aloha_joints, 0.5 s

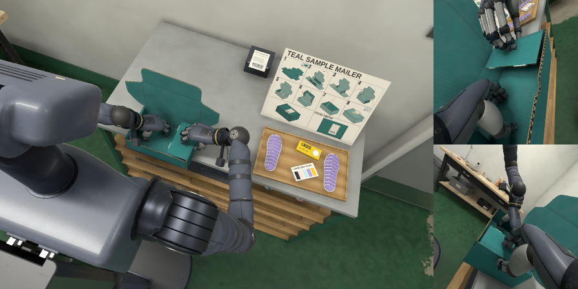R joints 10 26 -18 98 81 -78 -70, 420 -103 906, 0 33 -94, 3 94 33, 32, tips 15 24 124, 21 70 125, 4 72 125, -12 68 122, -28 69 109. L joints 44 37 -85 103 28 -43 34, 437 47 837, 1 0 -100, -68 73 -1, 54, tips 14 -10 124, 21 -80 125, 4 -78 125, -13 -81 122, -27 -82 109. Torso joints 816. Base. Camera -39 -268 1856, 46 7 -88, 32 -94 10
[0.759, 0.647, -1.491, 1.797, 0.484, -0.746, 0.586, 0.57, 0.014, -0.010, 0.124, 0.021, -0.080, 0.125, 0.004, -0.078, 0.125, -0.013, -0.081, 0.122, -0.027, -0.082, 0.109, 0.176, 0.450, -0.317, 1.706, 1.405, -1.360, -1.222, 0.33, 0.015, 0.024, 0.124, 0.021, 0.070, 0.125, 0.004, 0.072, 0.125, -0.012, 0.068, 0.122, -0.028, 0.069, 0.109, 0.816, 0.000, 0.000, 0.000]

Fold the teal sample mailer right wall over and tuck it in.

[0.743, 0.641, -1.500, 1.765, 0.474, -0.720, 0.580, 0.41, 0.016, -0.019, 0.124, 0.020, -0.077, 0.125, 0.004, -0.079, 0.125, -0.013, -0.081, 0.122, -0.027, -0.082, 0.109, 0.263, 0.448, -0.478, 1.751, 1.124, -1.396, -1.018, 0.30, 0.015, 0.027, 0.124, 0.021, 0.069, 0.125, 0.004, 0.071, 0.125, -0.012, 0.067, 0.122, -0.028, 0.069, 0.109, 0.815, 0.000, 0.000, 0.000]
